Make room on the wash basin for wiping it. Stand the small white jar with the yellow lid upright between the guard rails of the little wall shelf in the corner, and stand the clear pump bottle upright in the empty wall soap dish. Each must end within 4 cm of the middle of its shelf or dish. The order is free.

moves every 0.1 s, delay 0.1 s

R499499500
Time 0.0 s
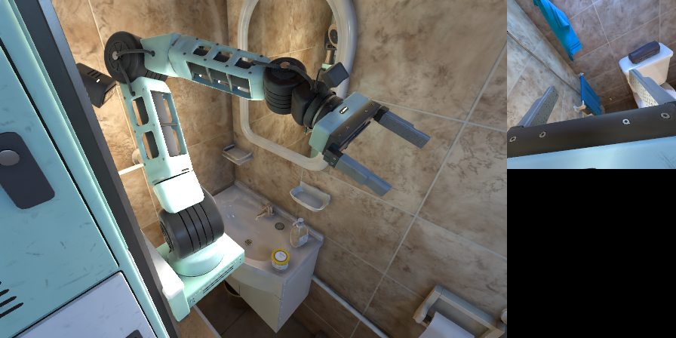C535 R557552321570529434428524435110e438532394

R499500500
Re502498503
Re503495506
Re505491509
Re506489512
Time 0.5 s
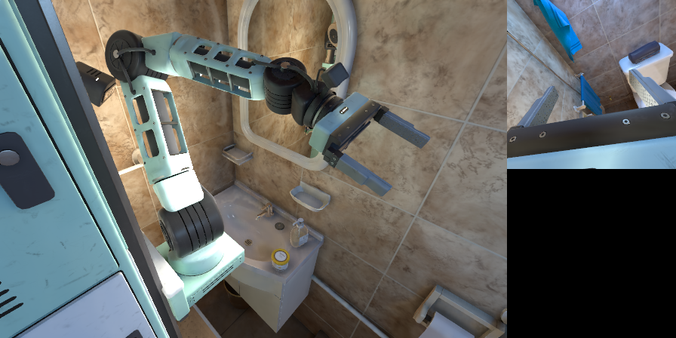C535 R557552321570529434428524435110e439531395

Re508488514
R499501500e510488515
Re511487517
Re512487517
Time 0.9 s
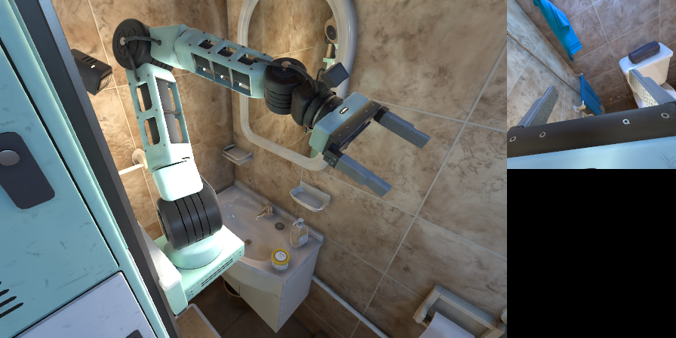C535 R557552321570528434428524435110e442526400

Re513488517
Re513490516
R499499499e512491515
Re510492512
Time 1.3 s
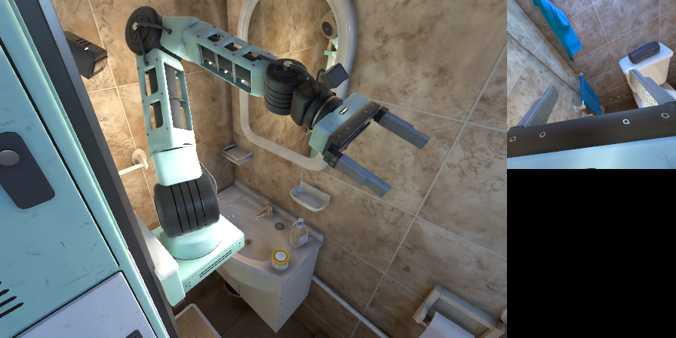C535 R557552321570528434428524435110e447521408

Re508493509
R499498500
Re502497503
R499499500
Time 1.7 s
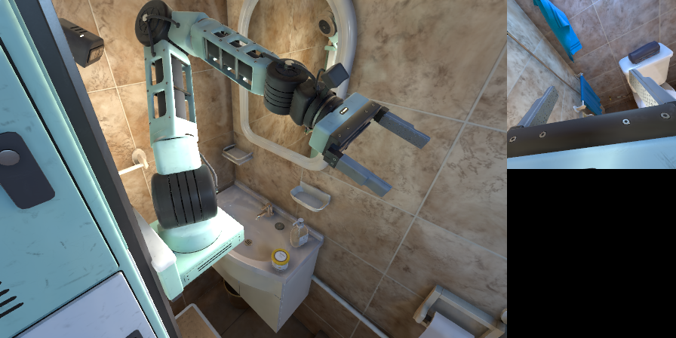C535 R557552321570528434428524435110e451519412

hold
hold
hold
R505508506502497503500
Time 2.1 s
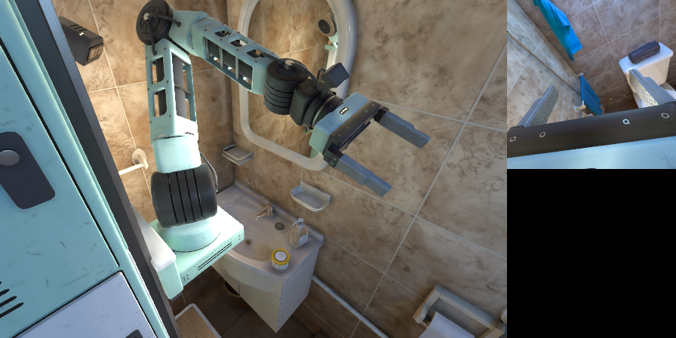C535 R557552321570529434428524435110e451519412

R512520513503493506500
R519531520504489509500
R521537524504487510500
R522541529505484511500
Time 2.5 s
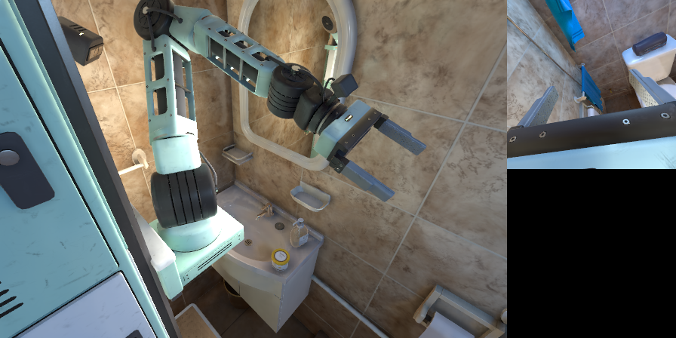C535 R562559325573536441432522430110e453515408

R521543530504483511491
R520543531503483511500e525486483
R518543531502483511500e529489486
R515542532502482510500e531493491
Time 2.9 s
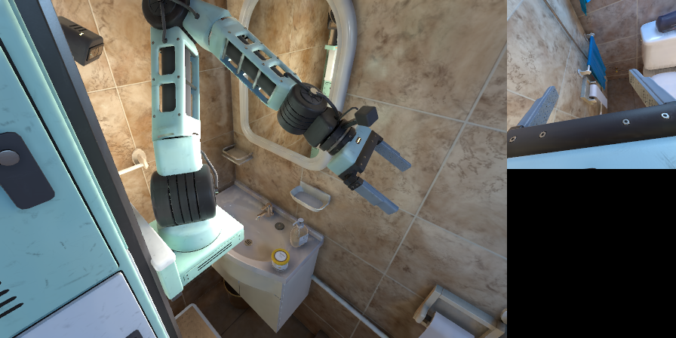C535 R571577337577550460447516417110e462509402

R513541531502481509500e533499497
R511541532501481508500e534504502
R510541531500481507500e535509506
R507541531499480506500e536514511
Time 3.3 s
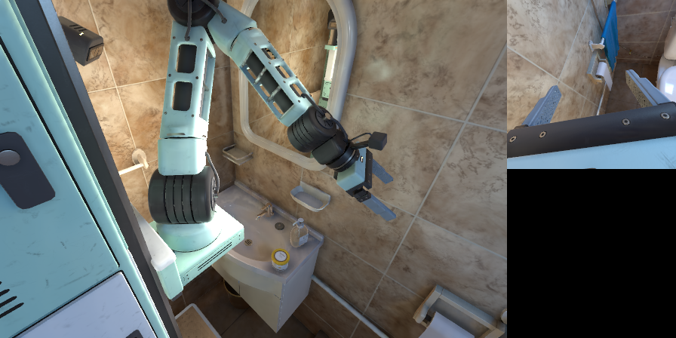C535 R577594350577560481467512406101e475509401

R505540530499480505500
R503539530499480505500
R502538529499480504500
R499538527498480503500
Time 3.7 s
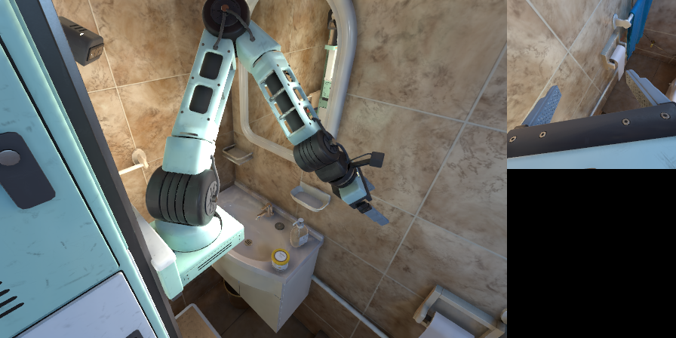C535 R580611363575566501494509401101e489517407

R497538526498480502500
R496536525498480502500
R495536525499480502500
R493536524499480501500
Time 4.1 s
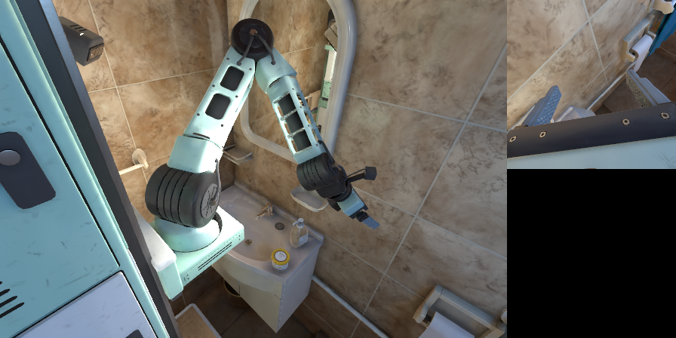C535 R580627374570569519521506402101e502530414

R491535522499480500500
R490534520499480499500
R489534519499480499500
R488533519499479499500
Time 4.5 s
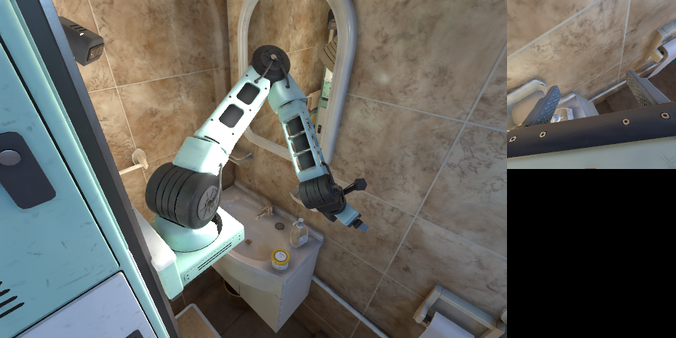C535 R578642383561570537547505412101e512544419

R487533518500479499500
R486532517500480499500
R485532515500481498500
R484531515501480498500
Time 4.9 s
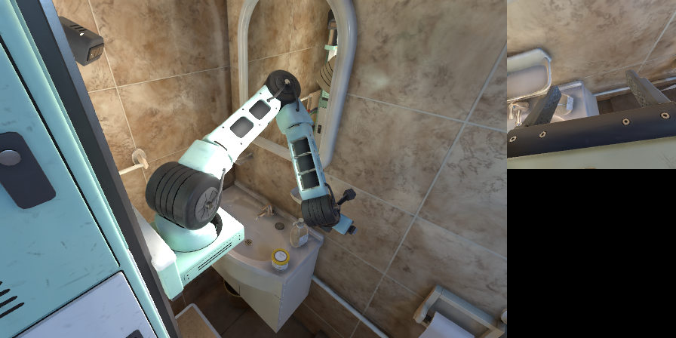C535 R573656391549570552571503429101e520560421

R483530514501480498500
R483530513502480498500
R482530513502480498500
R482529511502480499500
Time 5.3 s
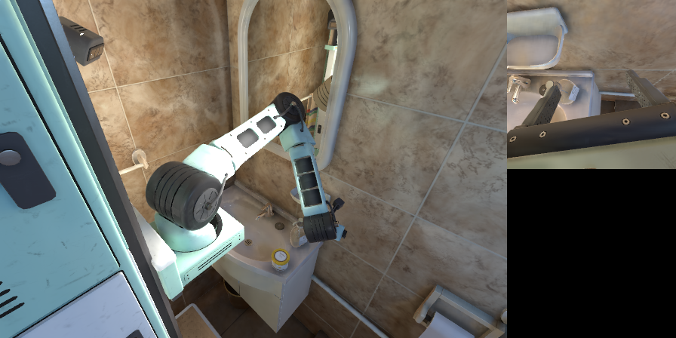C535 R567669397535568565588501452101e525576422

R481528511502480499500
R482528510503480499500
R482528510503481499500
R482527509504481499500
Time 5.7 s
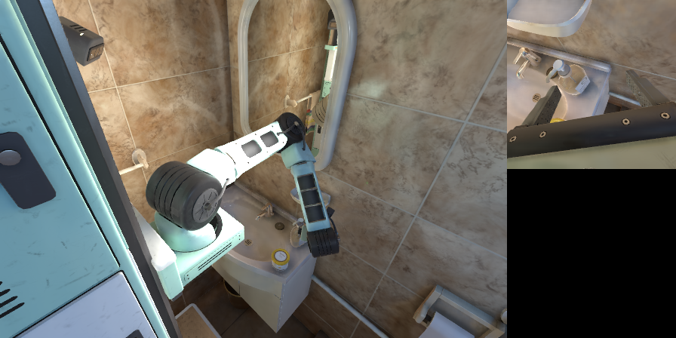C535 R560681402516565574598501479101e526591422

R482525508504482499500
R485520506503485500500
R489514504502489500500
R493507502501494500500
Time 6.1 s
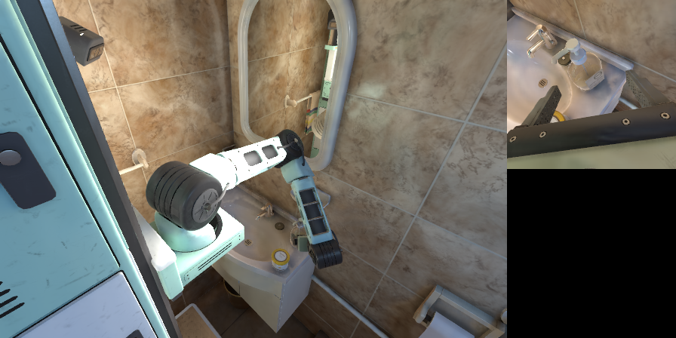C535 R553692406497561579600500504101e526604420

hold
hold
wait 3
R499498499
hold
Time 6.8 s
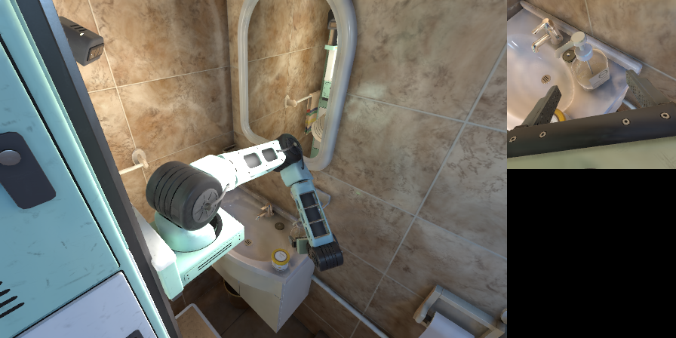C535 R552694406493561579600500509101e526606420

R499498500
hold
hold
hold
R498505507501497500500
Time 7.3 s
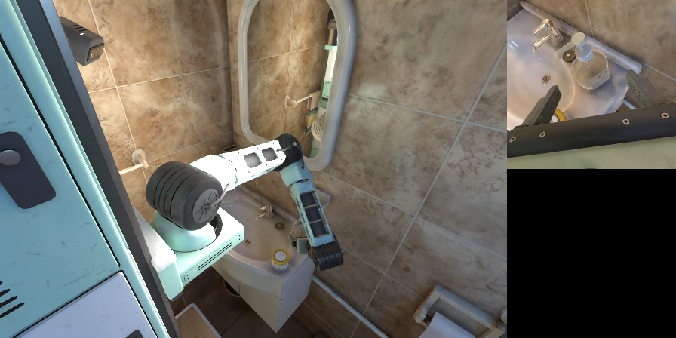C535 R552693406493561579600500509101e526606420

R497512515503495500500
R495518523504493500500
R495520526504493500500
R495519525504493500500
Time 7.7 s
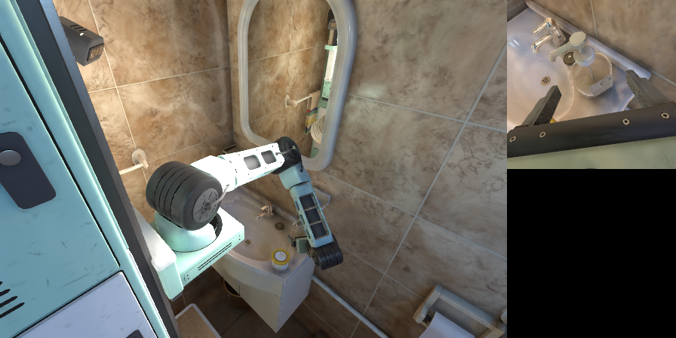C535 R551699413487557581599500516101e525609420

R496515521503495500500
R496511516502497500500
R497508512
R498504506
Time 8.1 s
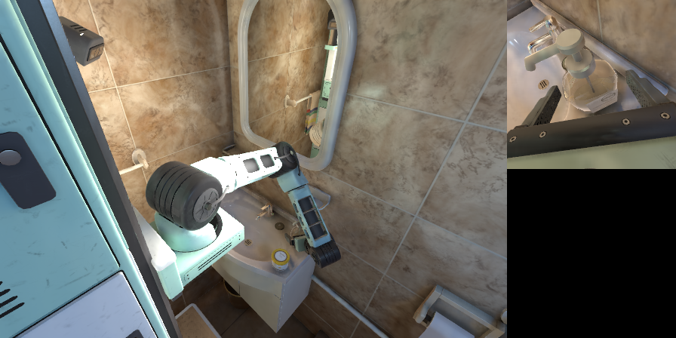C535 R550705421481554582597500523101e523613420

R498501502500500500500
R499499500
R499499500500500500460
R499499500500500500460
R499499500500500500460
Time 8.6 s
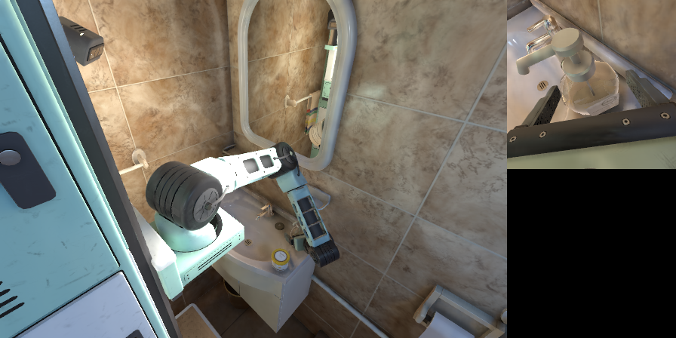C535 R549706422481554582597500523101e522614421

hold
R499499499500500500460
R499499499500500500490
R499498499500500500490
R499496499500500500490
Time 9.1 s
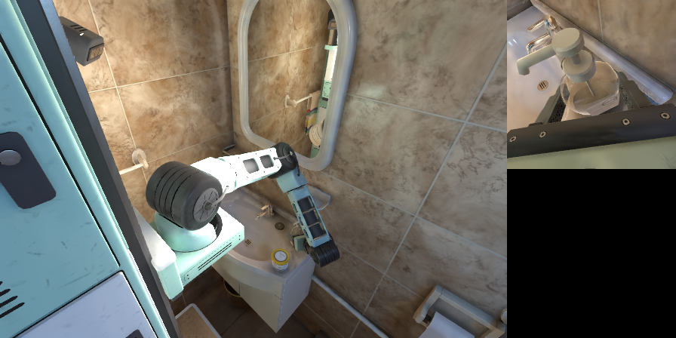C535 R549706422481554582597500523074e522614421

R500492499
R500488496
R501487494
R500490494
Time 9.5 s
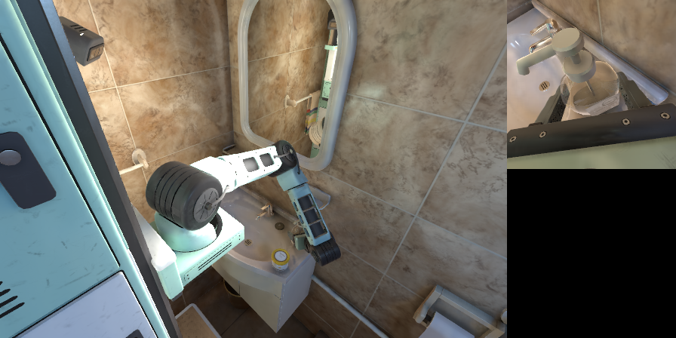C535 R550703421481554582597500523074e522612421

hold
hold
hold
R496492495497503499500
R494484490494507498500
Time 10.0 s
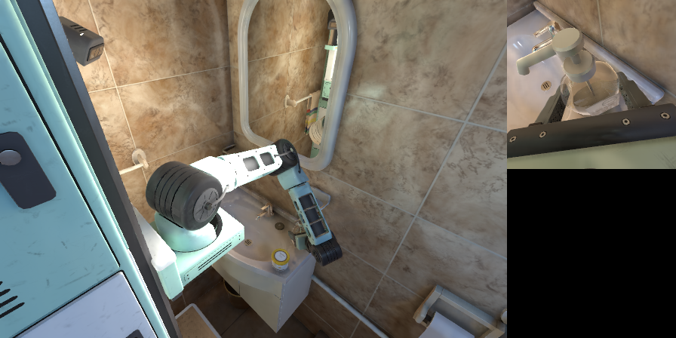C535 R550701420481554582597500523074e523611421

R491474486491511498500
R489468483490514499500
R488460482490516499500
R489455482491517500500
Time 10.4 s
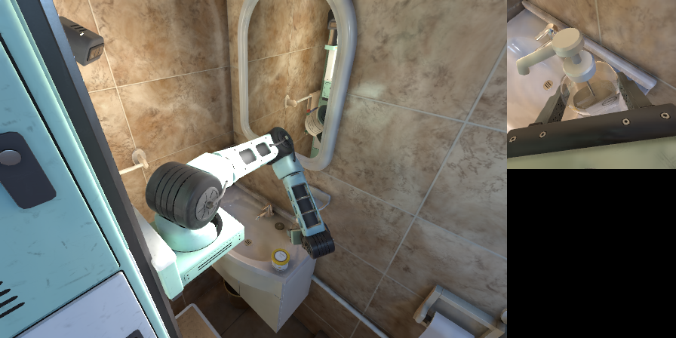C535 R547693415493563577600500509074e518601427

R493450487493518500500
R497447492495519501500
R501445499498519501500
R505446506500519500500
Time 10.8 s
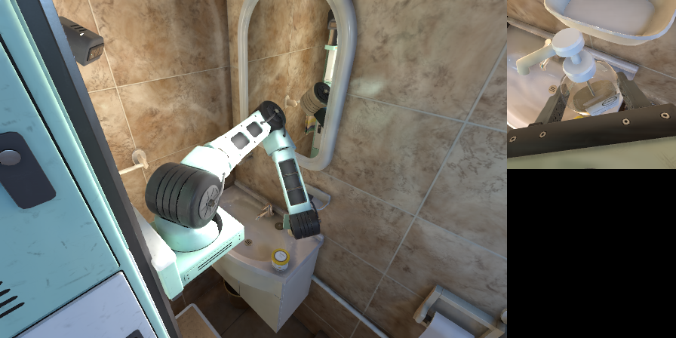C535 R544673410512571569599499483074e511580432

R509450514501519500500
R512456519501519499500
R514465523503518498500
R514475524504515497500
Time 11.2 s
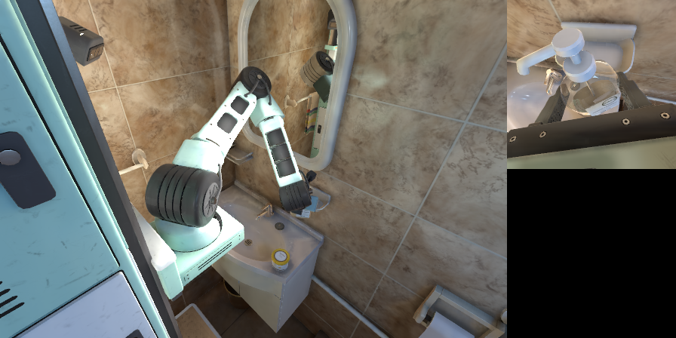C535 R548653414530571564590500457074e497556432

R514484523506513496500
R512491521507511495500
R511497517507509495500
R509501515506507495500
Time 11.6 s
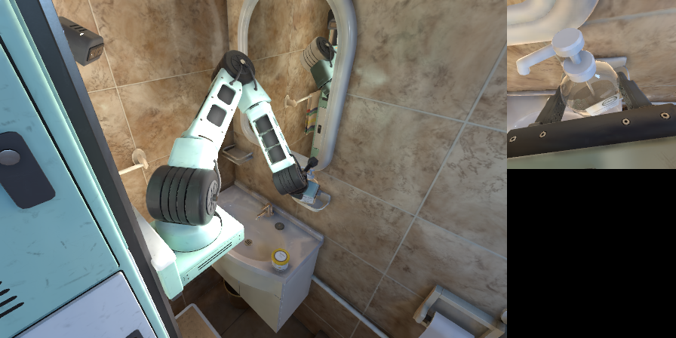C535 R554646424546564561580500440074e487548432

R508506511505505495500
R506509509505504496500
R504512507504503497500
R502513504502502498500
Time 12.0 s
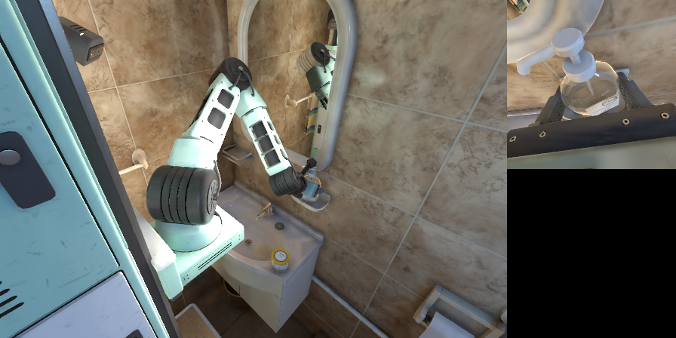C535 R558649429554557562575500434074e485553435

R500513502501501499500
R500510500
hold
R499501499
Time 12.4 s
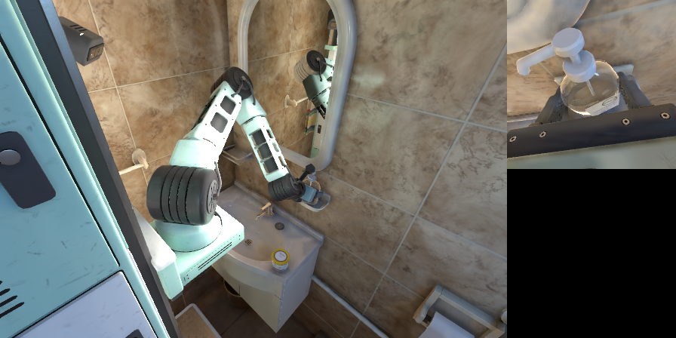C535 R558654430557554562574500433074e486560437

hold
hold
R499499500500500500500
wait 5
R499499499
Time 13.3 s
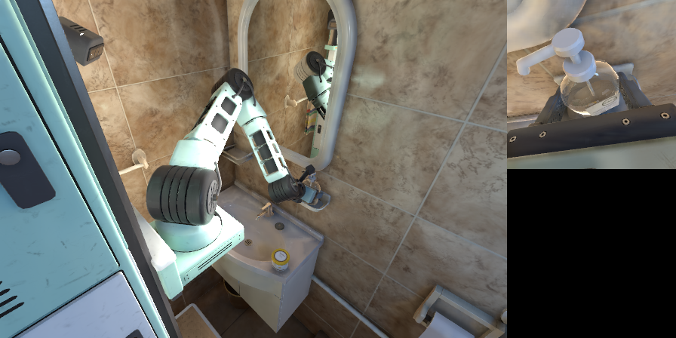C535 R558654430557554562574500433074e486560437

hold
R499499499500500500517
hold
hold
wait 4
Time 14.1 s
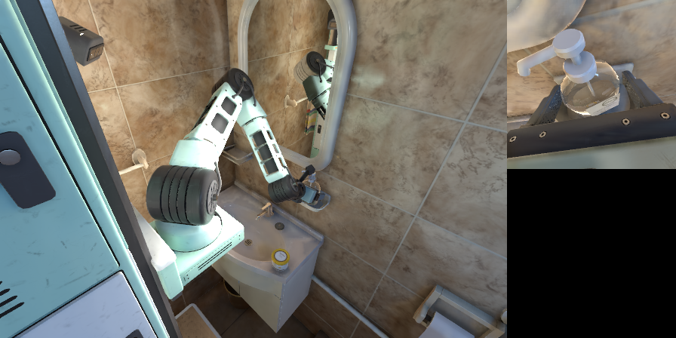C535 R558654430557554562574500433091e486560437

hold
R492499492497499501500
R486500484495498503500
R482502474492497506500
R482507468491496508500
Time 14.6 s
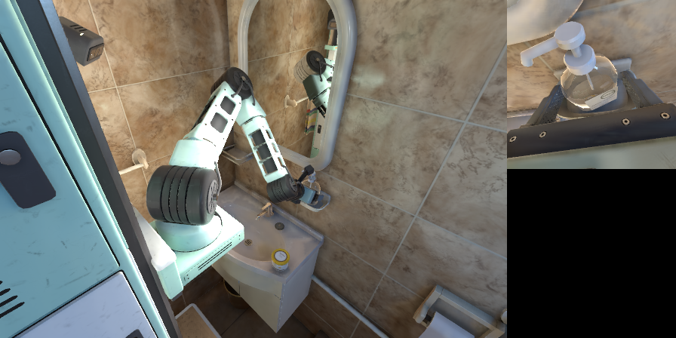C535 R556654427555557561575499434091e486559437

R485519462490497508500
R489531460491498507519
R489540464
R485544468498501502500
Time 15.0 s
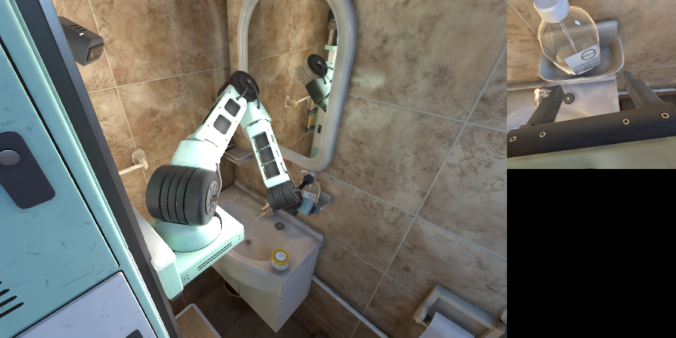C535 R550662413546570555577499437091e492564437

R479545471e521558500
R475543473501501500500
R471539473501500499500
R467535473
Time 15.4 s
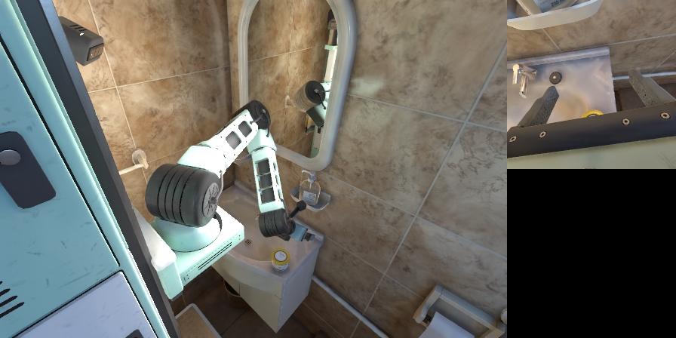C535 R542680401545571554577500436110e501588437

R464531472e506554490
R464527473
R469520478
R477514484
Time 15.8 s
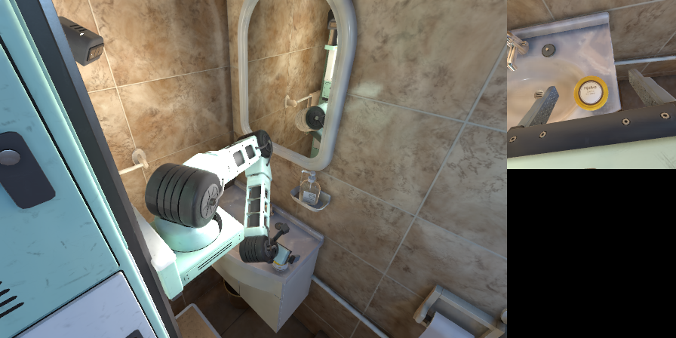C535 R529693390546571554577499436110e503610433

R487507491
R495502496
hold
hold
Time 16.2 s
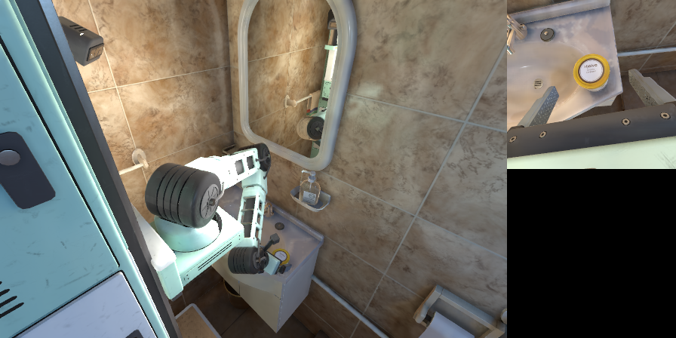C535 R523697386546571554577499436110e503619431

hold
R505508507
R511517514500501501500
R514522518e502491502
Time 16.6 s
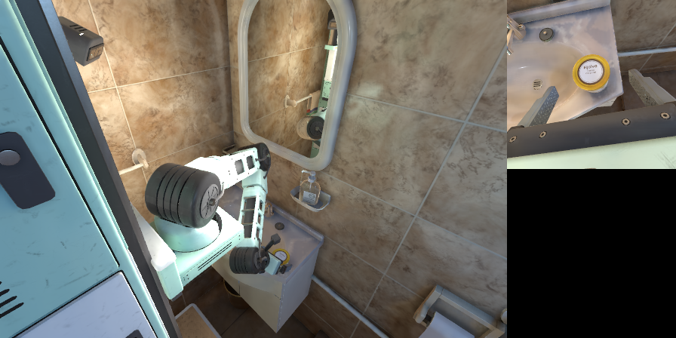C535 R524699387545571554577499436110e502618431

R514521517
R512518514500501500500
R509514511
R504507506
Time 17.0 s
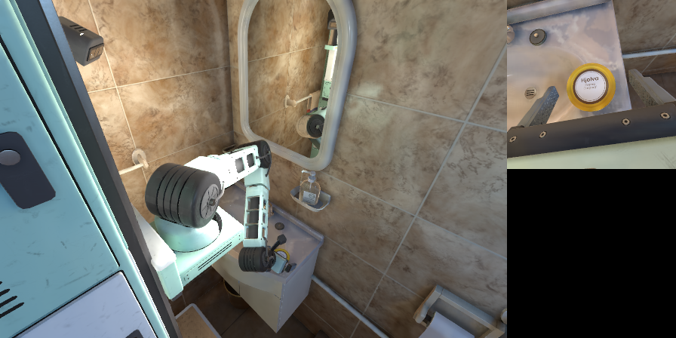C535 R530708394546571554576500435110e503616431

R501502502
hold
R499499499500500500460
R499499499500500500460
R499499499500500500460
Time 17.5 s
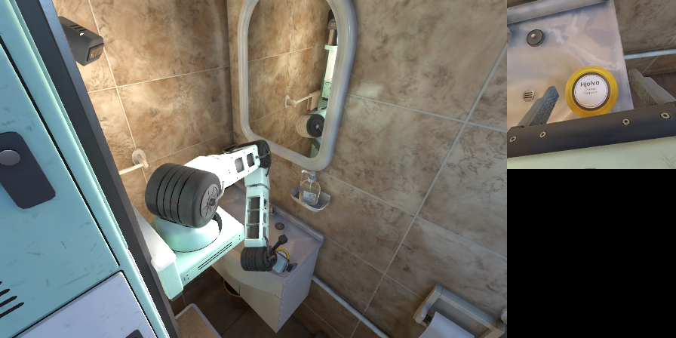C535 R531709395546571553576500435110e503616432

R499499500500500500460
R499499500500500500460
R499499500500500500490
R500499499500500500490
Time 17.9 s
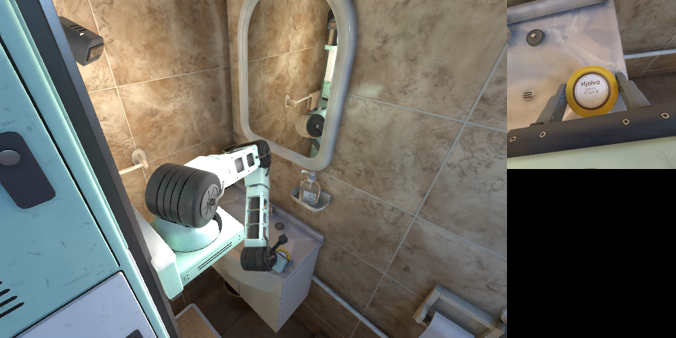C535 R531709395546571553576500435071e503616432

R500499499500500500490
hold
R498496499
R498493499
